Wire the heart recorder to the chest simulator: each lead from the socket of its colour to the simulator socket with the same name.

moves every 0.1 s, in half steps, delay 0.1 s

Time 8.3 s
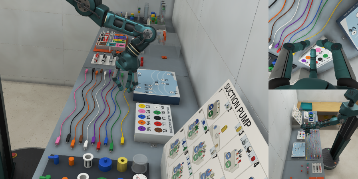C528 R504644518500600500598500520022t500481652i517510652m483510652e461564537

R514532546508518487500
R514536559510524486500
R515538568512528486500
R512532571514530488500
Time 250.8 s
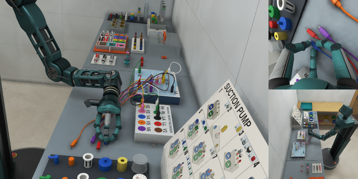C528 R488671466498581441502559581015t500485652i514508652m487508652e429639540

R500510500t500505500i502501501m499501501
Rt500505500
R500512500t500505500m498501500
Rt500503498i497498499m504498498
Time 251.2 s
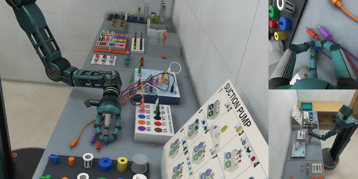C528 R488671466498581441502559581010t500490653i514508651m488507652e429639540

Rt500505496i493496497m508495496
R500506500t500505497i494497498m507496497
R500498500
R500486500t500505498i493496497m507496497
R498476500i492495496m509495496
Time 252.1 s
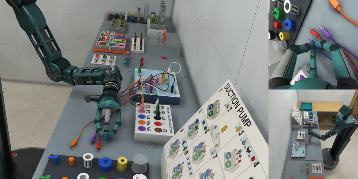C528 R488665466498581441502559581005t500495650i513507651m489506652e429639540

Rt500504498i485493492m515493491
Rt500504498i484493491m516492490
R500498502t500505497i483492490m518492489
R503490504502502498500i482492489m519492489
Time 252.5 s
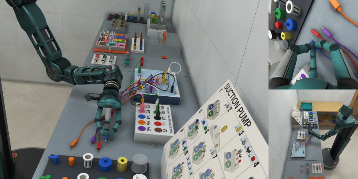C528 R488665466498581442502559581004t500496650i512507651m489506651e429639540

R509480507508504497500t500506497i481492489m520491488
R514476510513506496500t500506497i480491488m521491487
R516474514519508493500i478491487m522491486
R519474515527510490500t500507496i477490485m523490485
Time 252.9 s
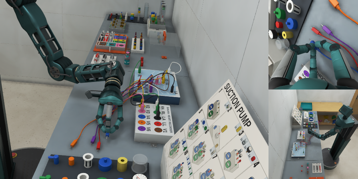C528 R490661468498584446506554584003t500497649i512507651m489506651e432637539

R523472516530512487500i476490485m524490484
R525474518533514489500t500508496i475490484m525490483
R526476520533514489500t500508495i474489482m526489481
R526480520532514487500t500508495i473489482m527489481
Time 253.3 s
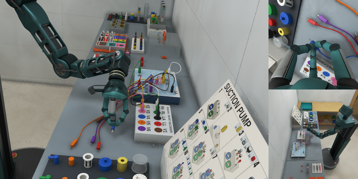C528 R494656472502593464517535592003t500497649i512507651m489506651e440631534

R526480520532512487500t500508495i472489481m528489480
R523482518533512489500i472489480m528489480
R525484518532514487500i472489481m528489480
R526486520532514487500t500507496i472490481m528490480
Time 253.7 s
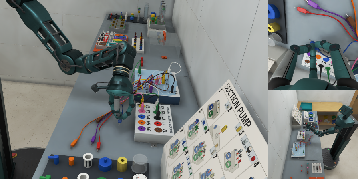C528 R500652477509599487528510595002t500498649i512507651m490506651e446623528

R526488520532514487500i472490481m529490480
R526490520533512489500i472490480m529490479
R523492518533512489500t500506496i472490480m529490479
R524492520532514487500i472490481m529490479
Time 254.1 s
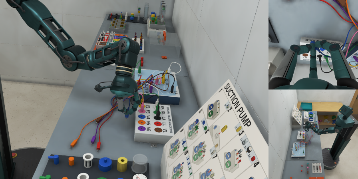C528 R506650482518598509538485591002t500498649i512507651m490506651e449616523

R524494520532514487500t500506497i472491481m529490480
R526498520532512487500t500505497i472491481m529491480
R526500520532512487500i472491481m529491480
R524502520532514487500i472491481m529491480
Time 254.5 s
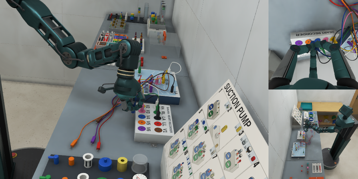C528 R512648487529591529543460581002t500498649i512507651m490506651e450611518

R524506520530514487500t500504498i472491481m529491480
R521512517527510490500i472491480m529491479
R519514515521508492500i472491480m529491479
R514518514513506494500t500504498i472491480m529491479
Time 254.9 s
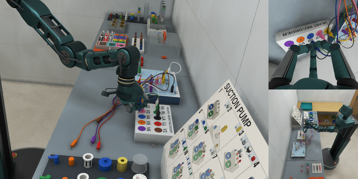C528 R517650492540580545546440566002t500497649i512507651m490506651e450609514

R510520513i472492481m529492480
R505514507t500503499i471492481m529492480
R503504504500500500500i471492481m529492480
R500500500i471492481m529492480
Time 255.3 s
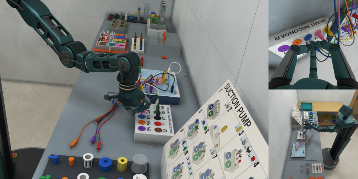C528 R519653494543576549546435561002t500497649i512507651m490506651e450609514

Ri471492480m529492479
Rt500502499i471492480m530492480
R500504498502500500500i471492480m530492479
R502508498504498497500i471492480m530492479
R502508498i471492480m530492479
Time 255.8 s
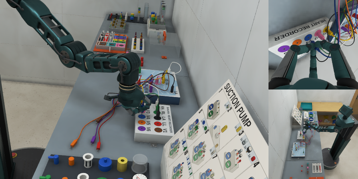C528 R520653494543576549546435560002t500497649i512507651m490506651e450609514

R500508500t500501499i471492479m530492479
R500508500i470492480m530492479
R500508500t500501500i470492480m530493479
R500506500i470492480m530493479
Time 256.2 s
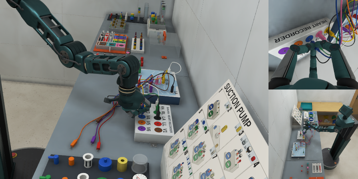C528 R520655494543575551545433560003t500497649i512507651m490506651e449609513

R500508500i470492480m530493479
Ri470492480m530493479
R500504500i470492480m530493479
Ri470492480m530493479
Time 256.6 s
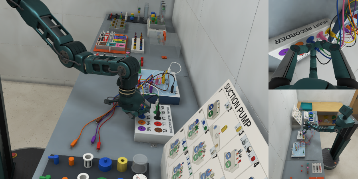C528 R520656494544574551545433560003t500497650i512507651m490506651e449609513

Ri470492480m530493479
R500504500i470492480m530493479
R500508502i470492480m530493479
R500512502i470492480m530493479
R500516502i470492480m530493479
R502516502i470492479m530493479
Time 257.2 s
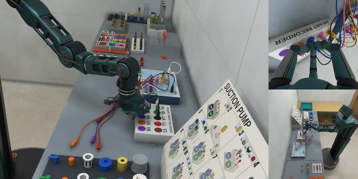C528 R520657494544574551545433560003t500497650i512507651m490506651e449609513

R502518502i470492480m530493479
R503522504i470492480m530493479
R503524504i470493480m530493479
R503524504i470493480m530493480
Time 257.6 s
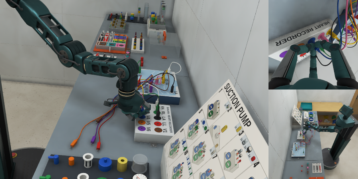C528 R520659494544574551544433560002t500497649i512507650m490506651e449609513

R503522504i470492480m530493480
Rt500513491i477487485m523487484
hold
hold
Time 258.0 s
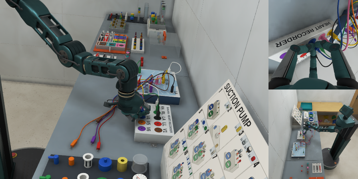C528 R520659494545574550544433560002t500498649i512507650m490506651e449609513

R502514502
R502508502t500508495i482490489m518490488
R500504500t500502499i493496497m507496497
R500500500t500499500i501500500m499500500
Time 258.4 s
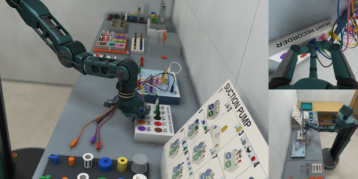C528 R520659494544574551544433560001t500499647i512507651m490506651e449609513

R500498500t500498500
Rt500497500i501501499m499501499
Rt500497500i501501499m499501499
R500498500t500496501i503501500m497501500
R497494496
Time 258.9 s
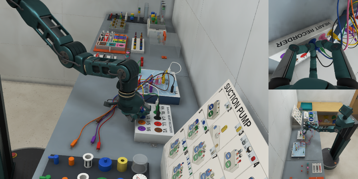C528 R520659494543575551545433560007t500496648i515508651m487507651e449609513

R495492493500502500500t500494505i501501502m499500502
R490490489500506500500t500497504i499499501m502499501
R488490490500510498500t500500503i498499501
R486490490499520496500t500504500i496498500m504498500
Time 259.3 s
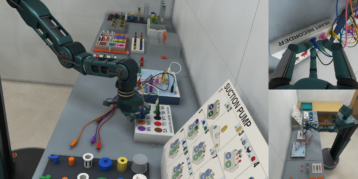C528 R519657492544575550546433559014t500490652i516510652m486508652e448610513

R484494490501528496500t500505500i496498500m504498500
R482494491501536494500i496498500m504498500
R480494489501544492500i496498500m504498500
R478496487502552489500i496498500m504497500
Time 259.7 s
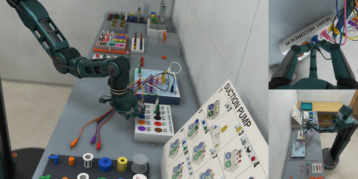C528 R516656490556573540554432549004t500495653i512507652m490506653e443618515

R475496486504558489500i496498500m505497500
R475498486506560487500i496497500m506497499
R476498488506560485500i495497500
R478500487508558487500i494497499
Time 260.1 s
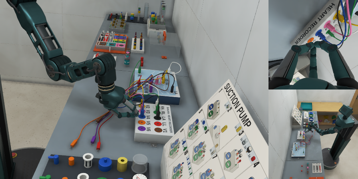C528 R511654486573567514563426523001t500494653i509505653m492505654e434629520

R478502487508558489500t500505498i495497497m508496496
R478502487510560488500
R480502487512560486500
R480502487512560486500i495497497
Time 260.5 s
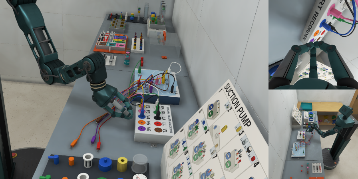C528 R506654482579560484559420491000t500494654i508505653m493504654e426637527

R480504487512558486500t500505497
R480504487514558486500t500504497m507496496
R480504487514558484500
R480504487515558483500
